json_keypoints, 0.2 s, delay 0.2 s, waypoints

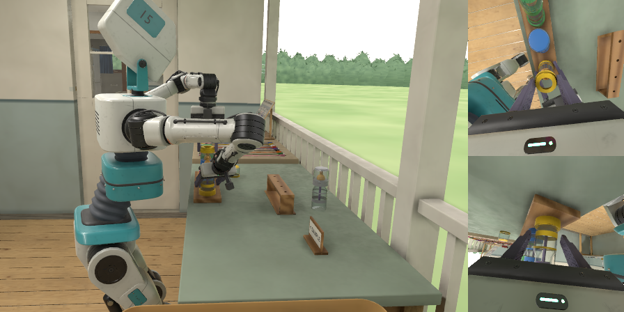R 339 28 66, 1 82 -58, -100 2 0, 78. L 339 30 206, 0 0 -100, 93 -36 0, 56. Base. Camera -150 -1328 493, 40 89 -21, 92 -40 2
{"right": {"points": [337.2, -69.8, 135.2, 388.0, 27.2, 65.9, 289.9, 29.2, 66.1]}, "left": {"points": [338.8, 30.2, 325.6, 374.4, 16.0, 205.7, 303.3, 43.6, 205.6]}, "base": [0.0, 0.0, 0.000]}

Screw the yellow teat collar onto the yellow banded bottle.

{"right": {"points": [337.0, -70.2, 135.5, 387.8, 26.8, 66.1, 289.6, 28.7, 66.4]}, "left": {"points": [338.8, 30.0, 285.3, 369.8, 17.5, 165.3, 307.4, 41.9, 165.4]}}
